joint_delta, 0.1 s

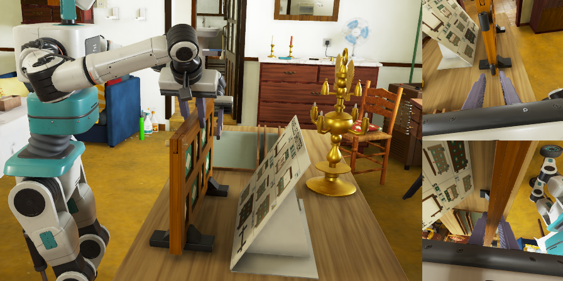R joints 83 69 -63 67 -63 101 105, 488 -410 266, 10 60 -80, -99 17 0, 25. L joints 78 22 -90 68 -45 51 -72, 539 -74 136, -7 -83 -55, -100 8 0, 33. Torso joints 384. Base. Camera 499 -1497 546, 3 96 -29, 100 -2 3

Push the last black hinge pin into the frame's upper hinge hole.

R502495499492499506497475 L498597494587486463535500 B500500500
